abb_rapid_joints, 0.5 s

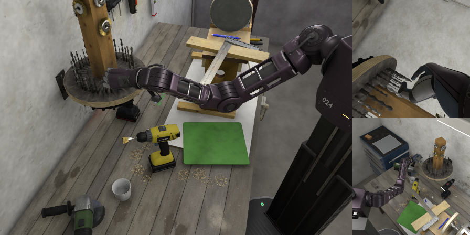R joints 44 18 5 79 -37 -65 -41, 611 -477 1302, -4 -95 -30, 100 -4 -1, 7, tips 31 33 93, 14 68 99, 5 37 76, -8 32 62, -18 32 52. Torso joints 921. Camera 784 274 1875, -33 -61 -72, -88 48 0
MoveAbsJ [44.4,18.4,5.2,79.3,-36.6,-64.7,-40.7], vmax, fine, tool0;
g_MoveTo 7.4;
Set_thumb [30.9,32.8,93.0];
Set_index [13.5,68.5,98.5];
Set_middle [5.4,37.1,75.8];
Set_ring [-8.0,32.5,62.3];
Set_little [-17.9,31.8,52.4];
Set_torso [920.9];

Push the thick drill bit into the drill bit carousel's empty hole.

g_MoveTo 17.0;
Set_thumb [49.0,86.4,62.0];
Set_index [20.9,114.6,87.1];
Set_middle [3.9,120.7,93.5];
Set_ring [-14.2,113.8,89.3];
Set_little [-32.2,95.9,77.9];
